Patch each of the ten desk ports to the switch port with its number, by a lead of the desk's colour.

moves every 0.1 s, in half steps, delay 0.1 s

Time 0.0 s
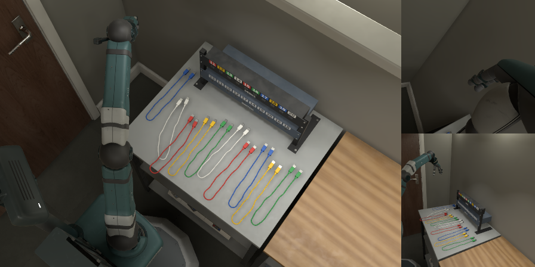C567 R438819469500600500506500600096t515488623i521606624m504606625e435808362

hold
R500494500e500496500
R500482500e500482500
R500466500e500466500
R500454500e500460502
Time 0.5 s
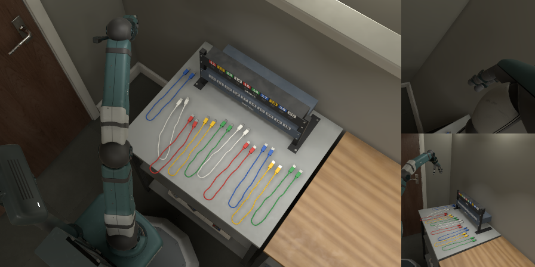C567 R438816469500600500506500600096t515488623i521606624m504606625e435806362

R500444500e501462510
R500448500e501462508
R500454500e500458502
R500458500e500456498
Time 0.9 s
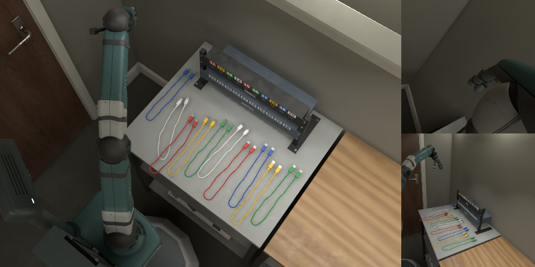C567 R438805469500600500506500600096t515488623i521606624m504606625e435798363

R500458500e500454498
R500464500e499450492
R500478498e499458488
hold
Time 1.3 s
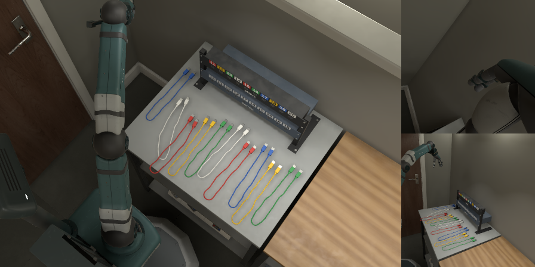C567 R438797469500600500506500600096t515488623i521606624m504606625e435788363

R502500500
hold
hold
hold
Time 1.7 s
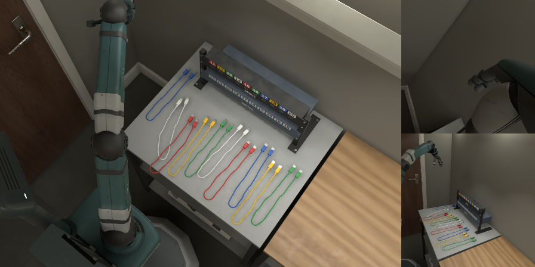C567 R439797469500600500506500600096t515488623i521606624m504606625e435786362

Rm500499500
Ri498500500m500485500
Ri496500500m500453485
Ri495500500m501446465
Rm502460454
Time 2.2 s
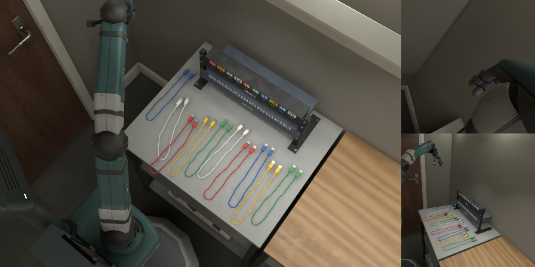C567 R438797469500600500506500600091t515488623i519605624m504584623e435786362

Ri498500500m502484466
hold
Rm500499494
hold
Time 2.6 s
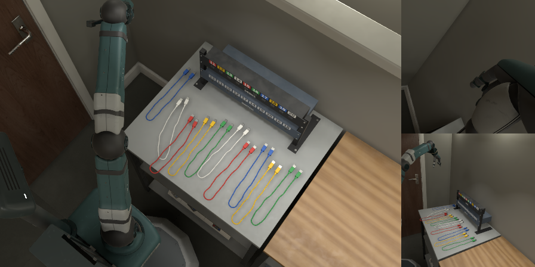C567 R438797469500600500506500600072t515488623i516605624m506544576e435786362

R512500497500504502500t500511501i500489501
R533500492500512504500
R561500487502520506500t500514501i500486501
R588502481501528508500t500512500i500487500
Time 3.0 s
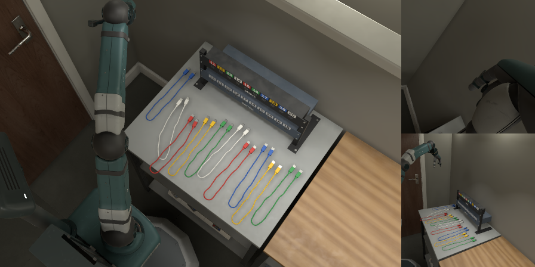C567 R441797469499600500510500599058t515497624i516596625m506544574e436785361

R600502474503534510500t500512500i500487500
R605502468503536510500t500512500i500489500
R605502462503536510500t500511500i500488500
R604504458503534510500t500510500i500488500
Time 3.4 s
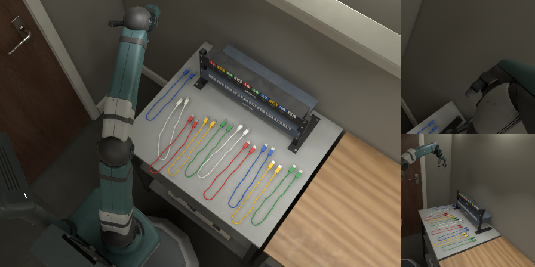C567 R460798464492600503532500595036t515511625i516580625m506544574e441782355

R602506456503534510500t500509500i500489500
R600506452505536510500t500509500i500495500
R598506447505536508500t500499500
R595506441505534508500t501511497i501487496m500500499
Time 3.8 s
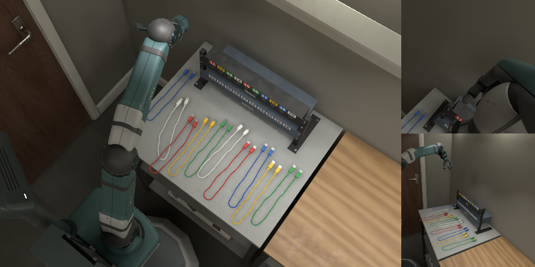C567 R482799454485598510558501581017t515524625i516568626m506544574e445778345

R591508439505534508500t500505500i499498500m501500500
R587508435505536510500t501512497i501490497m500500499
R585510432505536508500t499499501i499505502m500500501
R584510430505534508500
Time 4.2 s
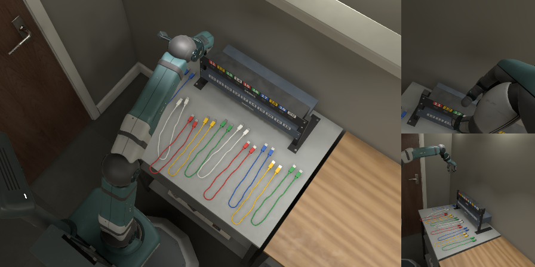C567 R498800443482597517575502566006t516531623i516561624m506544573e446776339

R578510426505534508500
R574512423507536509500
R570512421508536507500
R566512419508534507500
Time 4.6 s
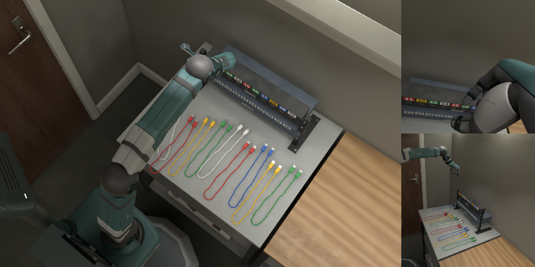C567 R514803429481594527589505545011t515528624i515565626m506544574e446774331

R565514415508534507500
R559514412508536507500
R555514412508536507500
R551516412508534507500
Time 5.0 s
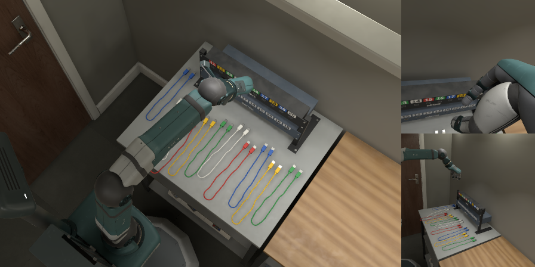C567 R526805412484591537597508521011t515528624i515565626m506544574e443772324

R547518407508536507500
R543518405510536507500
R537518405510536505500
R533518406510534505500
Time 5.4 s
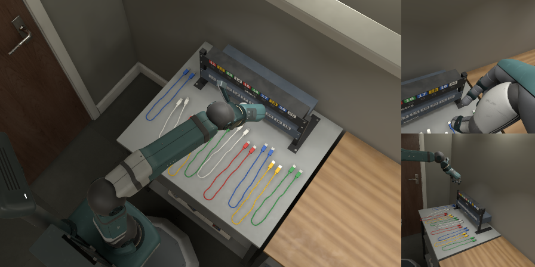C567 R536809395490588547599513496011t515528624i515565626m506544574e439771318

R529518406510534505500
R525520404510534505500
R519522403510534505500
R515522403510534503500
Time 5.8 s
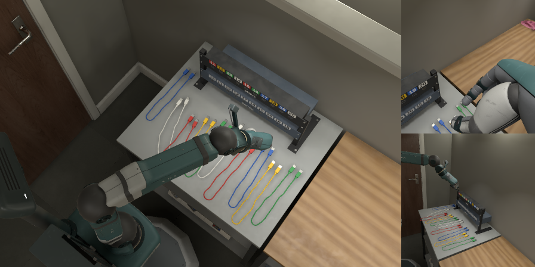C567 R542813374502583555594518470011t515528624i515565626m506544574e431771313

R512522403510536503500
R507522404510536503500
R503524406510536503500
R501526408510534503500
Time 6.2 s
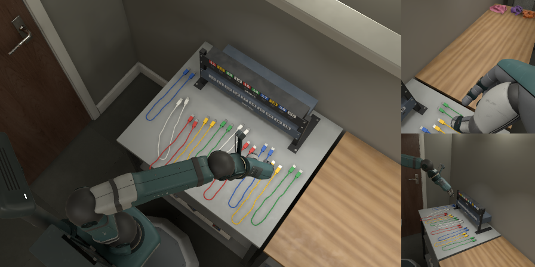C567 R544818355515578560583524449011t515528624i515565626m506544574e424771312

R496522415510532503500
R495518433508524501500
R495512456504516500500
R500506476
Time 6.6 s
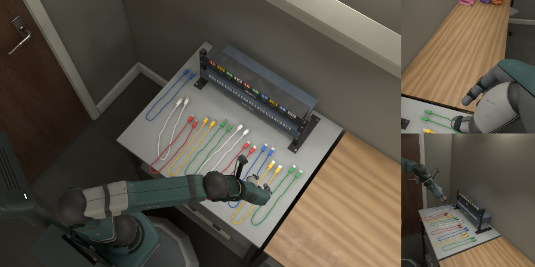C567 R544822341526575561571528436011t515528624i515565626m506544574e420772312

hold
hold
hold
B499500503
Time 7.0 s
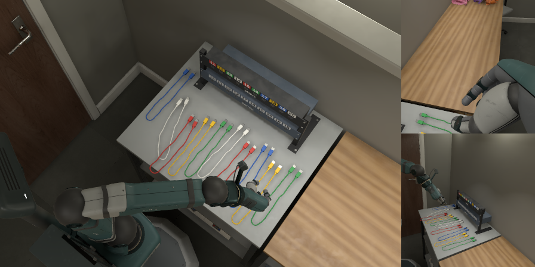C567 R544823338528574561569528434011t515528624i515565626m506544574e419772312

B497500513
B493500528
R498498502 B489500543
B485499555
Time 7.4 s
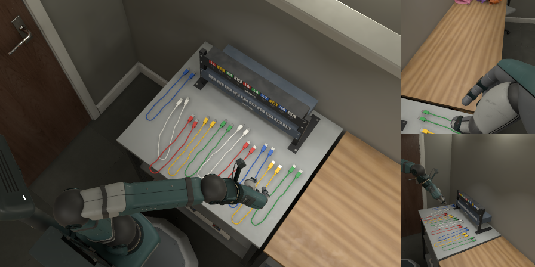C567 R541823343524575562573528437011t515528624i515565626m506544574e417772310

B483499565
R498500500 B481499571
B480499575
B480499577
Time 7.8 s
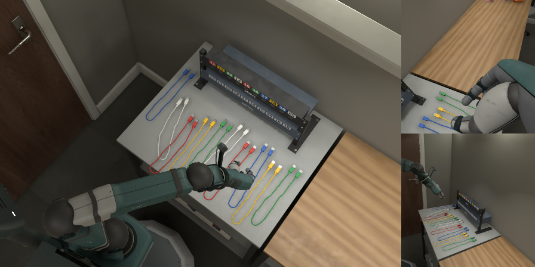C567 R529822357514574565582529450011t515528624i515565626m506544574e413772304

B481499574
B482499569
B484499561
B487499550
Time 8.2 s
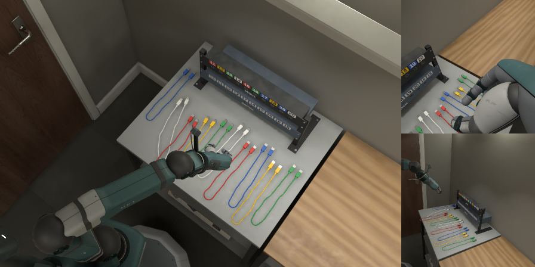C567 R510822371499574567591529469011t515528624i515565626m506544574e408772295

R502500502 B490499536
B494500521
R502500500 B498500508
B500500507
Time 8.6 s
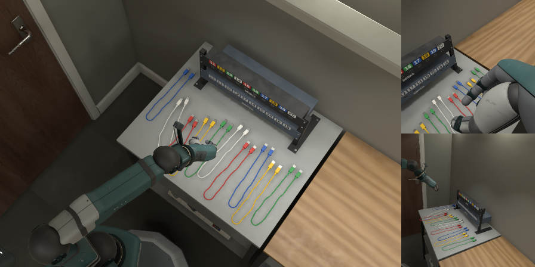C567 R499822377492574566594528480011t515528624i515565626m506544574e407772289

B501500514
B500500526
B500500536
B500500545
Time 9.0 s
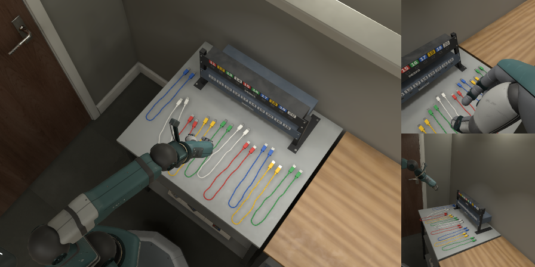C567 R494822381488574566595528485011t515528624i515565626m506544574e406772289

B500500553
R498500502 B500500561
R498500500 B500500567
B500500573
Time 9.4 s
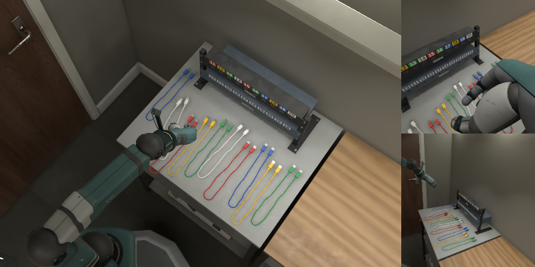C567 R480822391479574563596529498011t515528624i515565626m506544574e406772288

B500500577
B500500580
B500500582
B500500584
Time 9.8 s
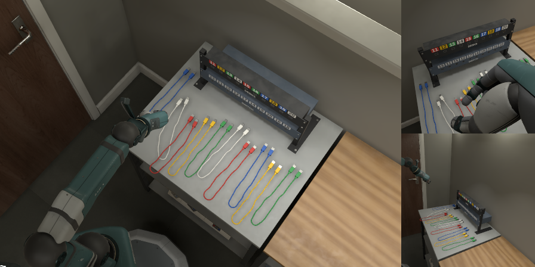C567 R454822403466574557594529519011t515528624i515565626m506544574e405772286

B500500584
B500500583
R498500500 B500500580
B500500575
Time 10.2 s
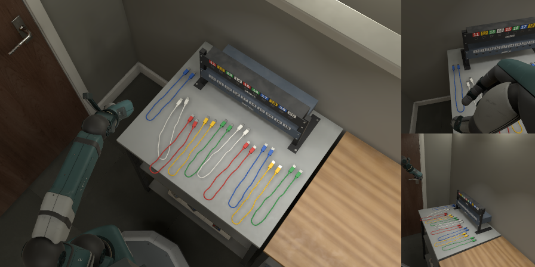C567 R424822409453574547586529542011t515528624i515565626m506544574e405772283

B500500569
B500500563
B500500557
R500500500 B500500549
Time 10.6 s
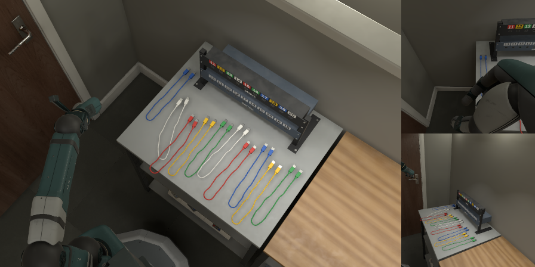C567 R397822407444574536576529558011t515528624i515565626m506544574e405772281

B500500540
R502500502 B500500531
B500500521
B500500510
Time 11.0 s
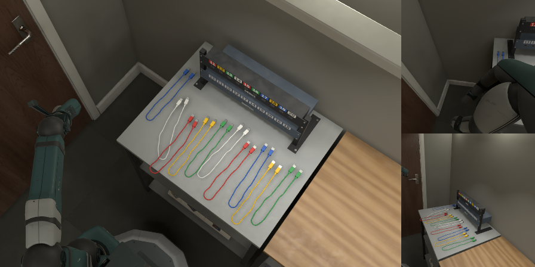C567 R382822404440574529568528567011t515528624i515565626m506544574e405772279

R502500500 B502500502
B509500497
B518500494
B528500491
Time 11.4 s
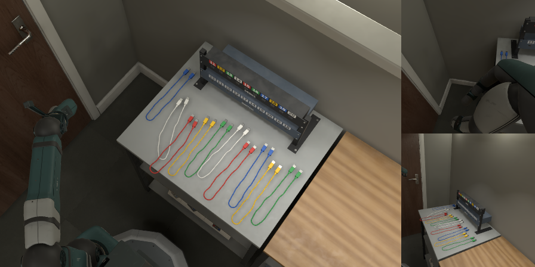C567 R379822405440574529567528568011t515528624i515565626m506544574e402772281

B537499488
R498500502 B545499485
B552499485
B559499484
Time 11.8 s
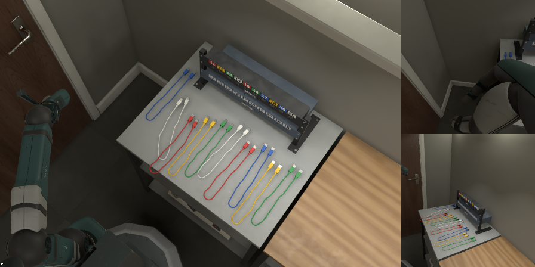C567 R373822415441574530569528566011t515528624i515565626m506544574e393772290

B564499481
B567499480
R502500500 B570499479
B572499479
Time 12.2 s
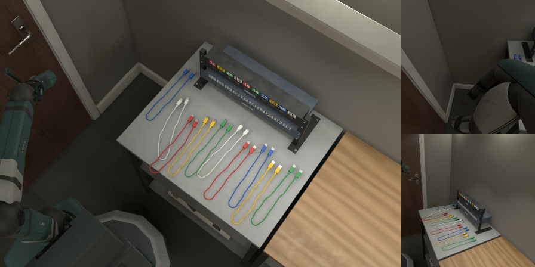C567 R359822434442574533573528562011t515528624i515565626m506544574e373772308

B572498478
B571498478
B568499480
B565499483
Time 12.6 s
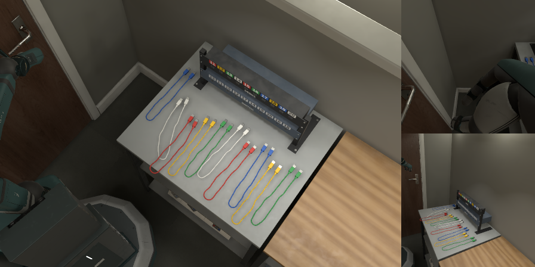C567 R345822459445575538577528557011t515528624i515565626m506544574e346772335

B560499482
B555499483
B548499486
B540499489
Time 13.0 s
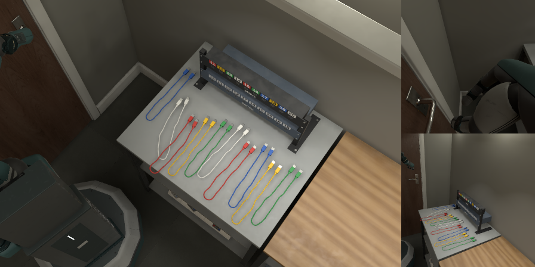C567 R335823477447575540580528553011t515528624i515565626m506544574e334772350

B531500491
B522500495
B513500496
B505500496
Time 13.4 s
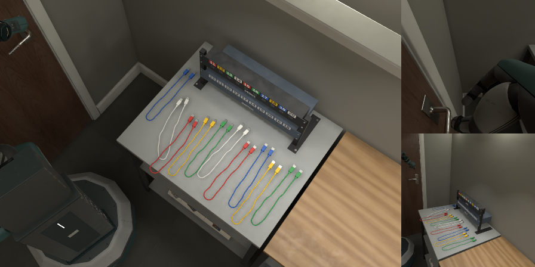C567 R329823488448575541581528551011t515528624i515565626m506544574e324772362

B501500494
B501500488
B502500480
B504500472
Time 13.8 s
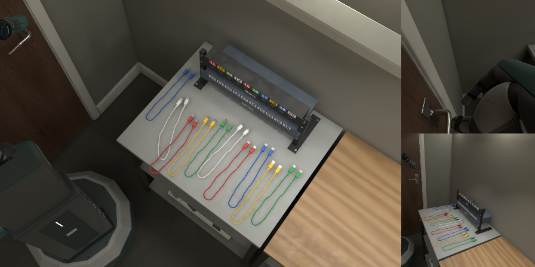C567 R332822489449574543582528549011t515528624i515565626m506544574e324772362

B505500465
B506499459
R500500500 B507499453
R502500500 B508499448
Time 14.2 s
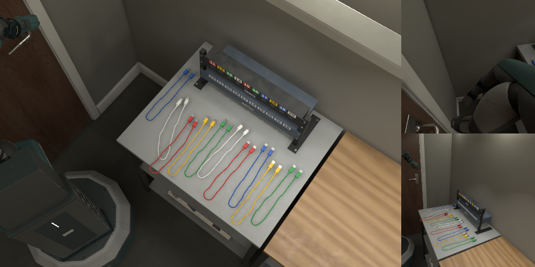C567 R342822490453575547586528542011t515528624i515565626m506544574e323772365

B508499442
R502500500 B509499436
B510499431
B511499427
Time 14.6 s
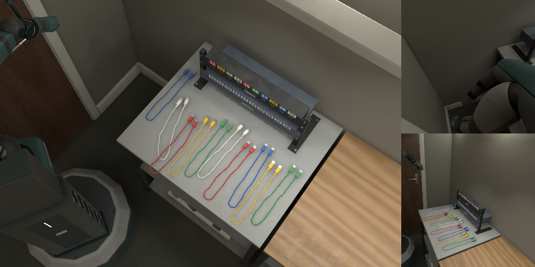C567 R362822490462575554592528526011t515528624i515565626m506544574e322772370

B511499424
B512499420
B512499417
R502500500500502500500 B512499415
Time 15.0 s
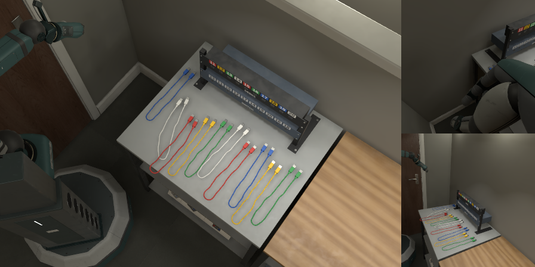C567 R387822485475575562596528505011t515528624i515565626m506544574e321772377

B512499414
B513498413
R500500500500500500500 B513498414
B512498414
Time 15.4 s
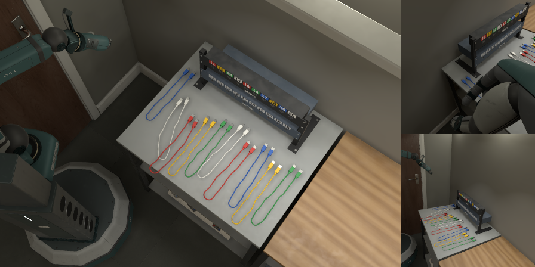C567 R414822472491574566594529480011t515528624i515565626m506544574e322772384

B512498416
B512498417
B512498419
B511498423
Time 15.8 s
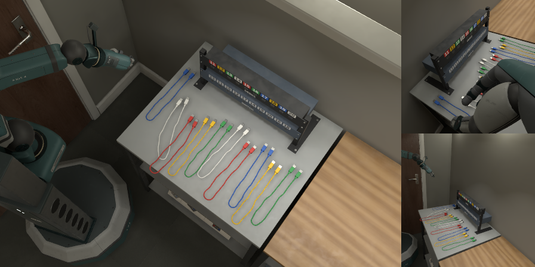C567 R436822454508574566586529458011t515528624i515565626m506544574e325772391

R500500498 B510498426
B509498430
R500500500 B509498434
B509498440
